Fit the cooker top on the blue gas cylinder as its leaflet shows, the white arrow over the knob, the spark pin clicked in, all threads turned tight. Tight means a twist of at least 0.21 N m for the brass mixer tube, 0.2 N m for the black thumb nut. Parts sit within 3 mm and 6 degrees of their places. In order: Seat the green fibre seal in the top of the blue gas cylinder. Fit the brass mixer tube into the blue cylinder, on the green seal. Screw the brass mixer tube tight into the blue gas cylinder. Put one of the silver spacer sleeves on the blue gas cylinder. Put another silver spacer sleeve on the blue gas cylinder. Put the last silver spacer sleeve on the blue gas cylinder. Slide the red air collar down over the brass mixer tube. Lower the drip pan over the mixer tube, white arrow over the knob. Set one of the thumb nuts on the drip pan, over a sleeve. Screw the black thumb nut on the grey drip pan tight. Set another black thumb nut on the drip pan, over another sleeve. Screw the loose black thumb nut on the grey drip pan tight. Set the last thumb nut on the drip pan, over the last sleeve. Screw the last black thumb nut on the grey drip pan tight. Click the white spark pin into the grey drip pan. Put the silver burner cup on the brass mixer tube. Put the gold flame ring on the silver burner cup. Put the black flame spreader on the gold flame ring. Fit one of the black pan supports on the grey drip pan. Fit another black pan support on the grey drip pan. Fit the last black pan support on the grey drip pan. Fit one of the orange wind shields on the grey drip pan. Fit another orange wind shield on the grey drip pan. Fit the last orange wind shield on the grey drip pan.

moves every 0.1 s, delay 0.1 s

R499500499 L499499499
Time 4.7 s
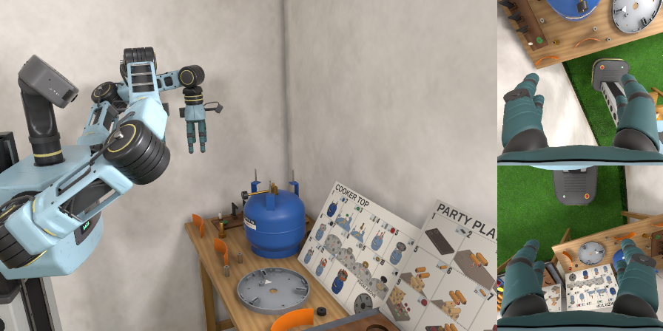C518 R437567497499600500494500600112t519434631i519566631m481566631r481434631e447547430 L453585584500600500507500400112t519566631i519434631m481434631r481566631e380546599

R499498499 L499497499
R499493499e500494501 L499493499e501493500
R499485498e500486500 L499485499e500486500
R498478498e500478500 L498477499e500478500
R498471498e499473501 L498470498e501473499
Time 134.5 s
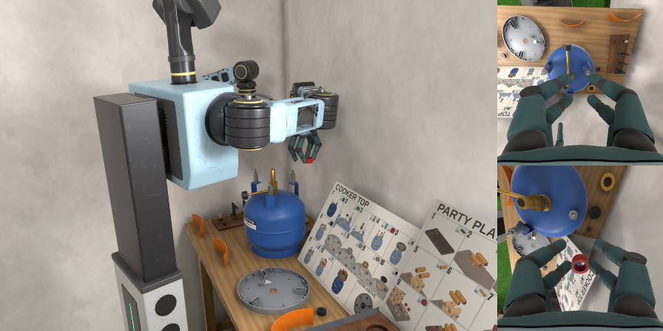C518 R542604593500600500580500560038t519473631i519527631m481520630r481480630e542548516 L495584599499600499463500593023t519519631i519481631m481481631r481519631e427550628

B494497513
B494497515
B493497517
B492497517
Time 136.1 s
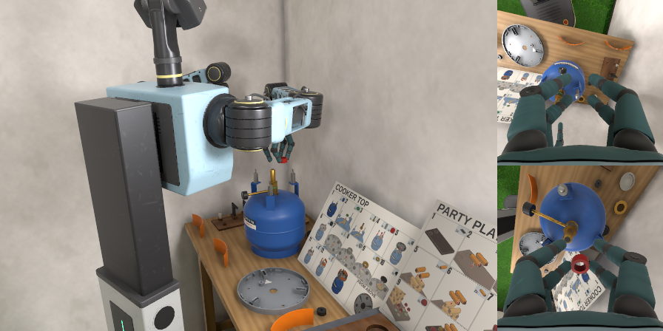C518 R520603596500600500569500572038t519473631i519527631m481520630r481480630e533548521 L472584594499600499448500586023t519519631i519481631m481481631r481519631e401550611

hold
hold
hold
hold
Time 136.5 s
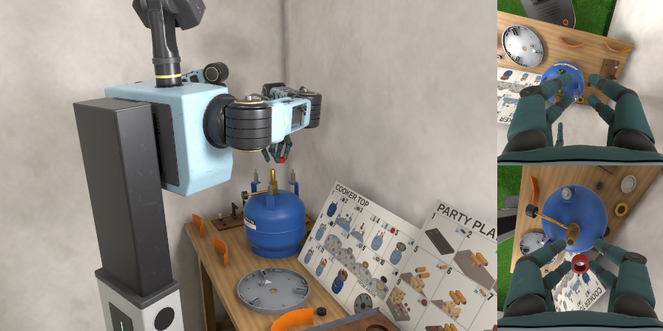C518 R518603597500600500568500573038t519473631i519527631m481520630r481480630e533548521 L471584594499600499447500585023t519519631i519481631m481481631r481519631e400550610

hold
hold
hold
hold
hold
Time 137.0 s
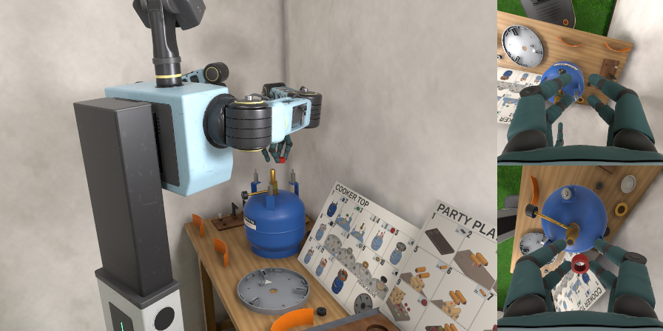C518 R518604597500600500568500573038t519473631i519527631m481520630r481480630e533548521 L471584594499600499447500585023t519519631i519481631m481481631r481519631e400550610

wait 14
R495499499
R490499500
R486499500
R484499501
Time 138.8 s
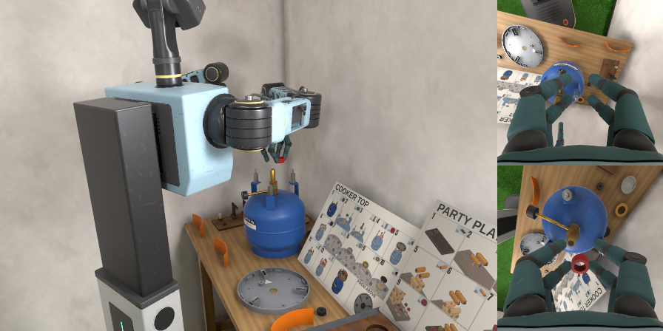C518 R517604597500600500568500573038t519473631i519527631m481520630r481480630e532548521 L471584594499600499447500585023t519519631i519481631m481481631r481519631e400550610

R484499501
R485499501
R490499500
R494499499
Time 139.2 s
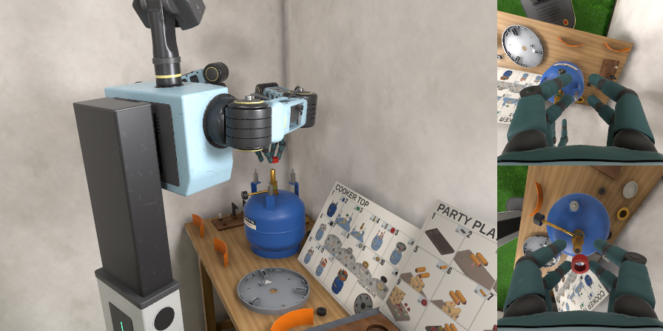C518 R512603598500600500568500573038t519473631i519527631m481520630r481480630e530548523 L471584594499600499447500585023t519519631i519481631m481481631r481519631e400550610

hold
hold
hold
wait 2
R500504498
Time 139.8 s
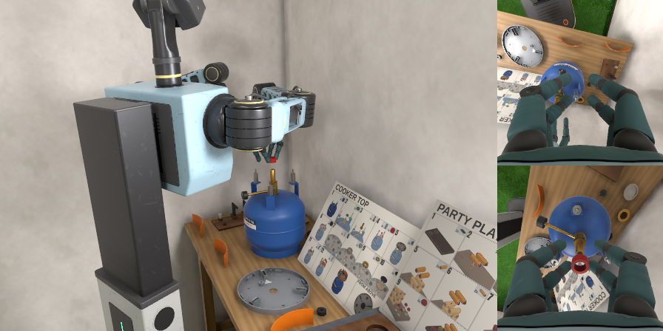C518 R511603598500600500568500573038t519473631i519527631m481520630r481480630e529548523 L471584594499600499447500585023t519519631i519481631m481481631r481519631e400550610

R500508497
R500513497501500500500
R500514497
R500513498
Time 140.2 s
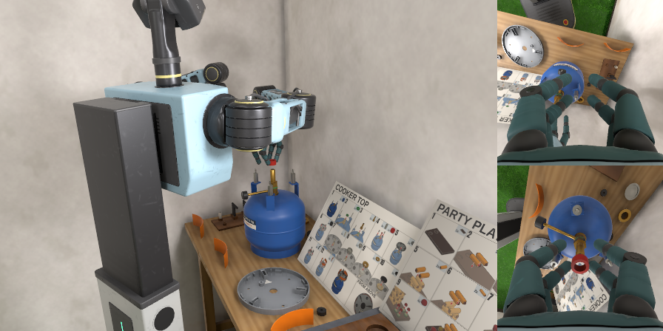C518 R511607598500600500568500573038t519473631i519527631m481520630r481480630e530550523 L471584594499600499447500585023t519519631i519481631m481481631r481519631e400550610

R500511497
R500510498
R500509498
hold
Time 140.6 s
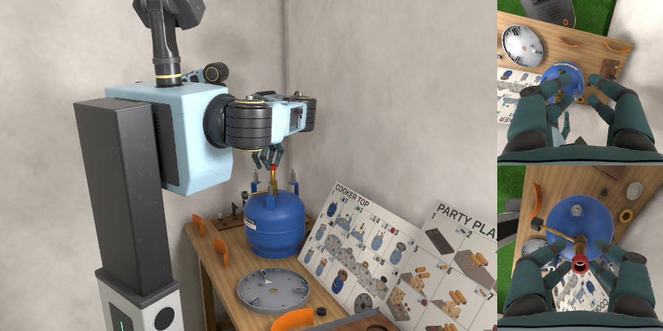C518 R511611597500600500568499573038t519473631i519527631m481520630r481480630e530552523 L471584594499600499447500585023t519519631i519481631m481481631r481519631e400550610

hold
hold
hold
R500504498
R500508498
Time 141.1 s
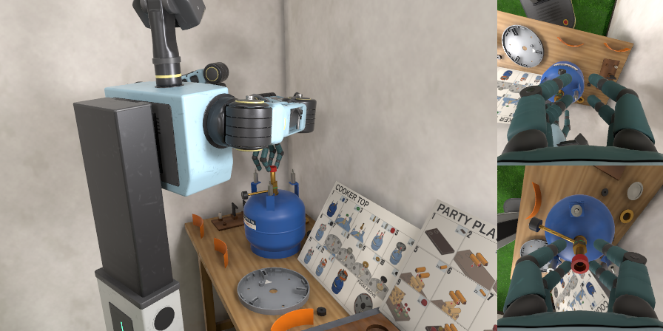C518 R511612597500600500568499573038t519473631i519527631m481520630r481480630e529552523 L471584594499600499447500585023t519519631i519481631m481481631r481519631e400550610

R500513498
R500515498
R500517498
R500517498
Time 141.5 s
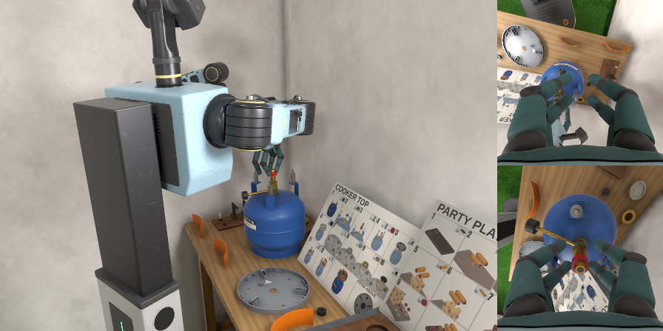C518 R511616597500600500568500573038t519473631i519527631m481520630r481480630e529554523 L471584594499600499447500585023t519519631i519481631m481481631r481519631e400550610

R500515498
R500512499
hold
hold
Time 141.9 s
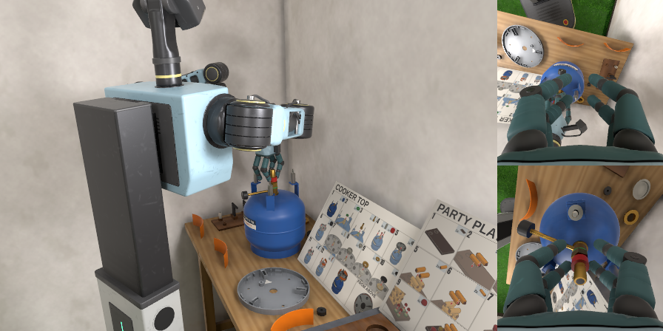C518 R511621597500600500568500573038t519473631i519527631m481520630r481480630e528557523 L471584594499600499447500585023t519519631i519481631m481481631r481519631e400550610

R499500498
hold
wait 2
Rm500506500r500494500
hold
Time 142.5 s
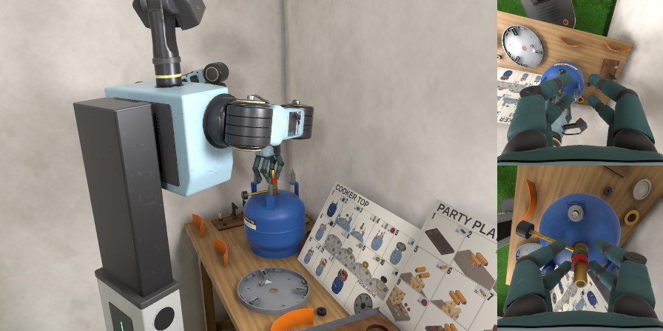C518 R511621597500600500568499573038t519473631i519527631m481520630r481480630e528557523 L471584594499600499447500585023t519519631i519481631m481481631r481519631e400550610

hold
Rm500504500r500496500
Rm500501501r500499501
Rr500500501
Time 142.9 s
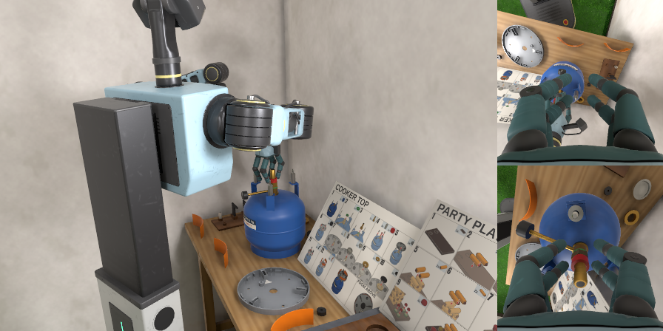C518 R511621597500600500568499573038t519473631i519527631m481526631r481474631e528557523 L471584594499600499447500585023t519519631i519481631m481481631r481519631e400550610

Rr500501501
Rm500499500
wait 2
R500493498t500501500i500499500m500501500 L502505494t500496499i500504499m500504499r500496499
R500486498m500501500 L505511489500501500500t500490496i500514495m500514495r500486495
R500479498 L509520483500502500500t500495498i500506498m500506498r500494498
R501474498500501500500 L512526478500503500500t500491497i500515495m500515495r500486495
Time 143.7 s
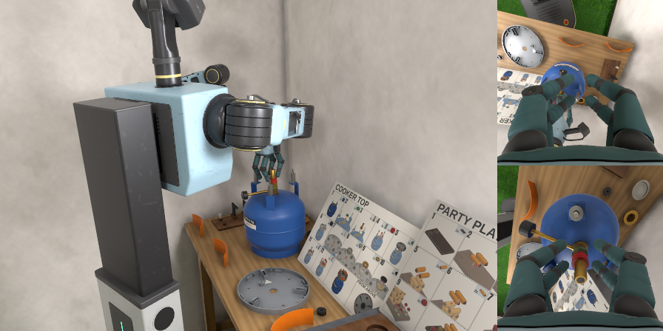C518 R510619597500600501568499573036t519474631i519527631m481526631r481474631e528556523 L472586592499600499448500585010t519513629i519487629m481488629r481513629e400550610

R501469497500505500500 L515532474500503500500t500504502i500495502m500495502r500505502
R502464494500511500500 L516535471500503500500i500494503r500506503
R505459484500518500500 L517537469500503499500m500491503
R508458471500524501500 L517538469501503499500
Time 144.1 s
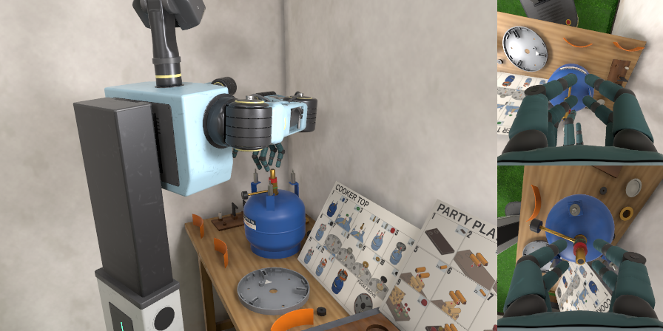C518 R511609597500600501573499568036t519474631i519526631m481526631r481474631e530552522 L477597585499600499451500587012t519515630i519487630m481487630r481513630e406555610

R515474453500530501500 L517538468501504499500
R521496438500533500500 L517538468
R523520429500536500500 L517538468500504500500
R523535427499536500500 L517538469500503500500
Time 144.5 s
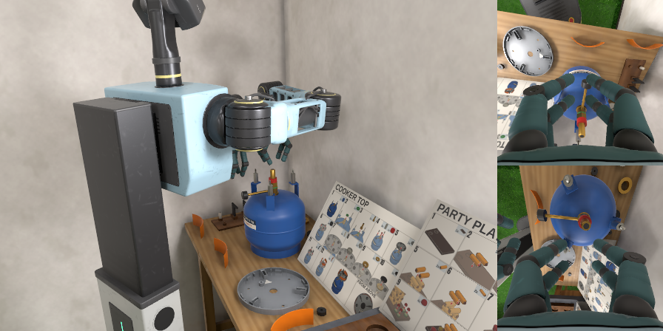C518 R517603580501600502593499536036t519474631i519526631m481526631r481474631e548550509 L484611574499600500454499589016t519516631i519484631m481484631r481516631e417563608

R519544428499537501500 L517538469500504499500
R515548429499537501500e528528440 L516538470500503499500
R510549430499537501500 L516539470500504499500e525518487
R506550429499536501500 L516540471500504499500
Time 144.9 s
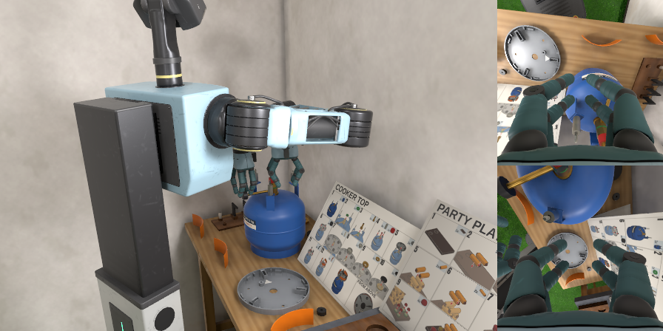C518 R523615560501600502600499500036t519474631i519526631m481526631r481474631e558555494 L489623566499600500457500590016t519516631i519484631m481484631r481516631e424569606

R501549429499536501500 L515541472500504499500
R497549429499536501500 L514542474500503499500
R492548431499537500500 L513543476500503499500
R488548432499537500500 L512544478500503499500
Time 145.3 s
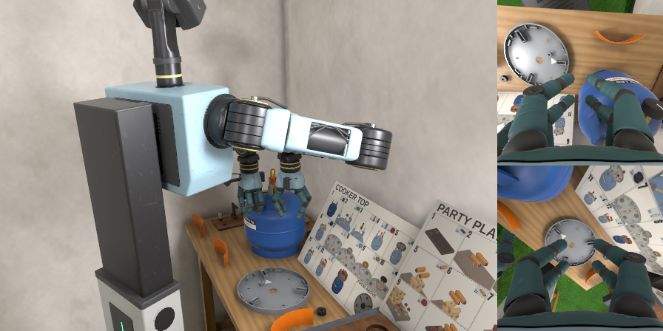C518 R525632537500600501592500460036t519474631i519526631m481526631r481474631e563563474 L495637557499600500461500592016t519516631i519484631m481484631r481516631e432575601

R484548432499536500500 L511546480500503499500
R483548434500536500500 L509547483500504499500
R483550438500535500500 L507547486
R484550443500534500500 L505545489500503499500
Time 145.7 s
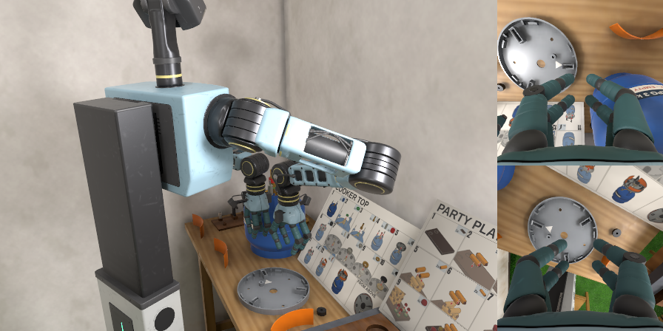C518 R521650512501600501564500423036t519474631i519526631m481526631r481474631e561570452 L499654550499600500465500594016t519516631i519484631m481484631r481516631e438583592

R486548454500529500500 L503540493500503499500
R489543465500525500500 L501534496
R493535478500519500500 L500526498500502499500
R495526488500513500500 L500519499
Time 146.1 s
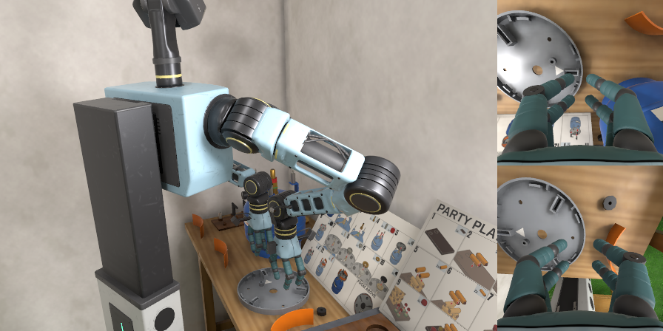C518 R518665499501600500537500407036t519474631i519526631m481526631r481474631e557575444 L501666548500600500468500595016t519516631i519484631m481484631r481516631e440588588

R497515495500507500500
R498507499500503500500 L499505500
hold
R499500500
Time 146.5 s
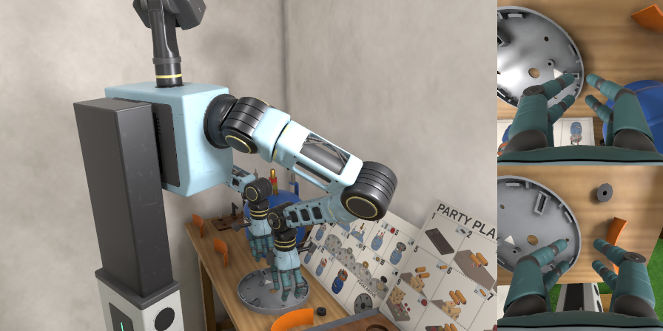C518 R517669497501600500531500405036t519474631i519526631m481527631r481474631e556576444 L501669547500600500469500595016t519516631i519484631m481484631r481516631e440589587

hold
hold
L499499500
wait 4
R498499501
R498499502
hold
hold
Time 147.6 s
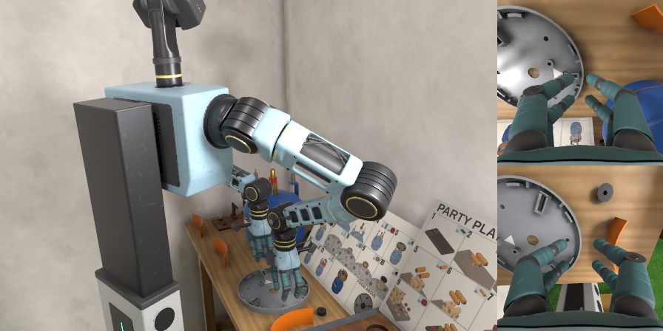C518 R517669498501600500531500405036t519474631i519526631m481527631r481474631e556577444 L501669548500600500469500595016t519516631i519484631m481484631r481516631e440589587

R499500500
hold
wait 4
R499504500t500505500i500495500m500490500r500505500 L499504501
R498509500 L499509501
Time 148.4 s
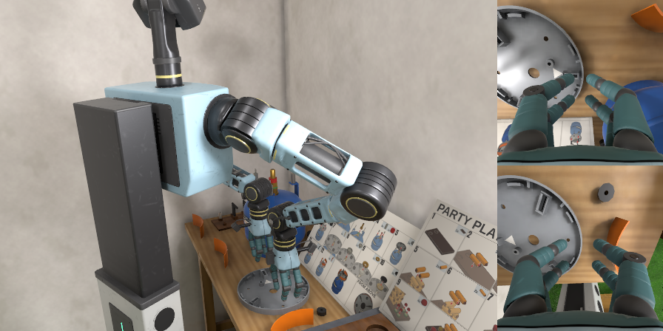C518 R517669498501600500531500405034t519475631i519526631m481525631r481475631e556577444 L501669548500600500469500595016t519516631i519484631m481484631r481516631e440589587

R498514500t500505500i500495500m500495500r500505500 L498514501
R498518500t500505500i500495500m500495500r500505500 L498518501500501500500
R498521500500501501500t500505500i500495500r500505500 L498521502
R498523499t500503499i500495499m500495499r500505499 L499523501
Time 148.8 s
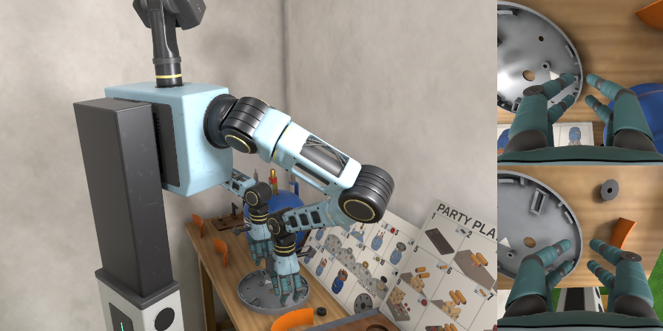C518 R517674498501600500531500405023t519481631i519520631m481518631r481480631e555579445 L501674548500600500469500595016t519516631i519484631m481484631r481516631e440590585

R498521499t500511496i500483494m500483494r500517494 L499521501
R499518500t500504499i500493498m500494498r500506498e498507508 L499518500
R499514500t500509497i500487495m500487495r500513495 L499513500
R499510500t500495502i500507503m500509503r500493503 L499509500
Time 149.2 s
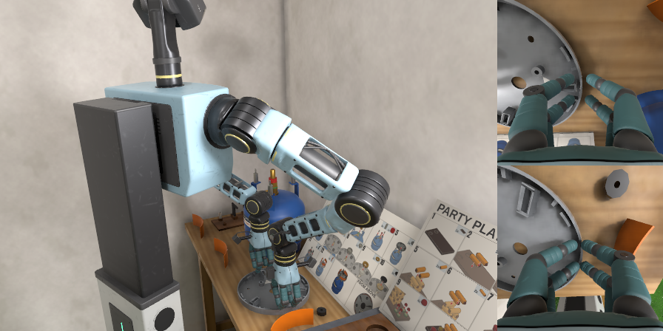C518 R516682498500600500530500405003t519489629i519508628m481507628r481492628e554582448 L501681548500600500469500595016t519516631i519484631m481484631r481516631e441593582

L499505500
R499503500i500510504m500512504
Rm500506502
Ri500502501m500502501 L499500500
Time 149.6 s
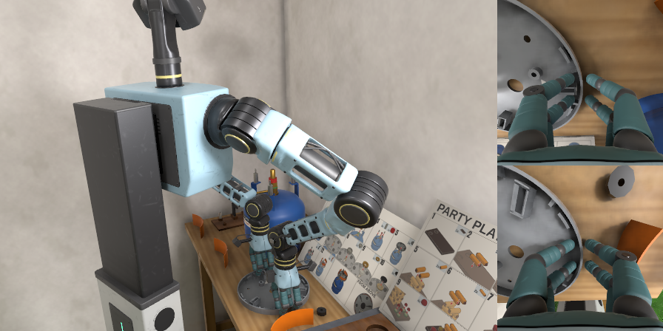C518 R516683498500600500530500405016t519484631i519516631m481517631r481485631e553583449 L501683548500600500469500595016t519516631i519484631m481484631r481516631e441593581

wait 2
Rt500504500i500494499m500494499r500505500 Lt500496500i500505500m500504500r500495500
hold
Rt500504500i500494499m500494499 Lt500496500i500505500m500504500r500495500
Rt500504500i500495500m500495500r500505500 Lt500496500i500505500m500504500r500495500
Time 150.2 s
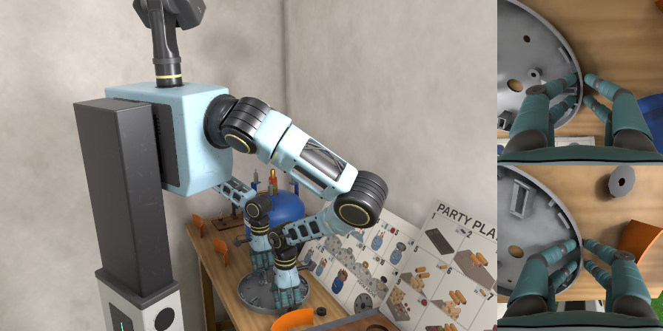C518 R516683498500600500530500405008t519488631i519512631m481512631r481489631e553583448 L501683548500600500469500595008t519513631i519488631m481487631r481512631e441593581

Rt500504500i500496500m500496500r500505500 Lt500496500i500505500m500504500r500495500
Rt500504500i500496500m500496500r500505500 Lt500496500i500505500m500504500r500495500
Rt500504500i500501500m500501500r500505500 Lt500496500i500505500m500505500r500500499
Rt500504500i500501500m500501500r500500499 Lt500501500i500500499m500505500r500501499
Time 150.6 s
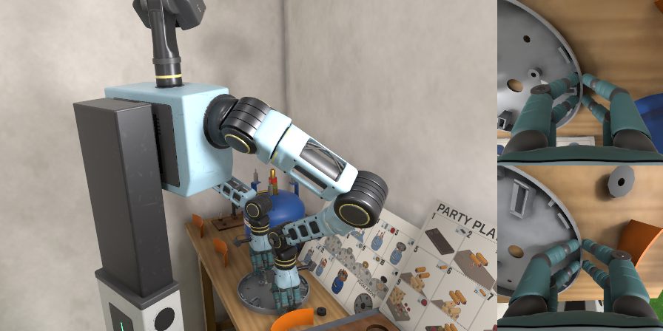C518 R516683497500600500530500405001t519492631i519509631m481509631r481492632e553583448 L501683548500600500469500595001t519509631i519492632m481491631r481509632e441593581

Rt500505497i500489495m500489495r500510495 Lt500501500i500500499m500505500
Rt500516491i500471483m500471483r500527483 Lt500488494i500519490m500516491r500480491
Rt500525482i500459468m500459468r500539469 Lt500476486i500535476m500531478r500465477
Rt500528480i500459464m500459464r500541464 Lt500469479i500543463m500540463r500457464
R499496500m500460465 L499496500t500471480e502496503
